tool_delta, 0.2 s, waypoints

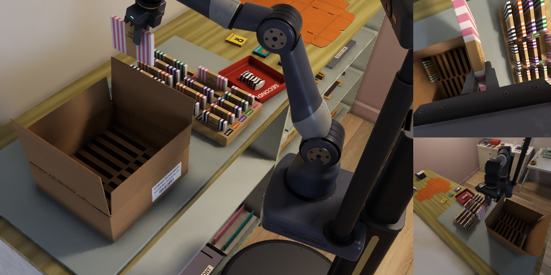R -143 739 1143, -21 97 15, 59 0 81, 14. Base. Camera 1121, 4 70 71, 100 -6 0

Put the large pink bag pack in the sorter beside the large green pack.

R509548521499501500496 B500500500
